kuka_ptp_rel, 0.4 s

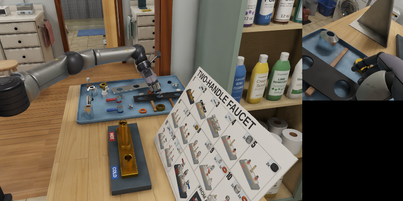R joints 91 29 -85 44 44 -81 119, 321 -669 923, 1 -38 -93, -100 -1 0, 44, tips 13 1 105, 13 78 105, 5 36 62, -8 34 56. Torso joints 721. Base. Camera -623 -466 1438, 85 -15 -50, -18 -98 -1

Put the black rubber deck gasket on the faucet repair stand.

PTP_REL {A1 -1.47, A2 0.47, A3 1.11, A4 -0.60, A5 0.43, A6 0.80, A7 0.86}
